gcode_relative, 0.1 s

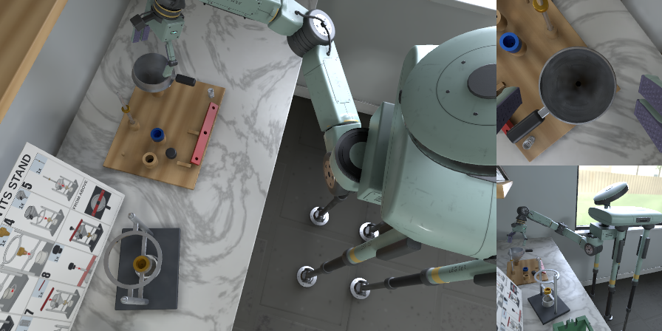R 782 -155 178, 29 30 -91, 79 -61 4, 115. Base. Camera 428 382 1045, 4 -34 -94, -97 -26 5

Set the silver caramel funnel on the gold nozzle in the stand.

G91 G1 X0.5 Y0.3 Z-3.5 A0.0 B0.0 C-0.3 S114.7
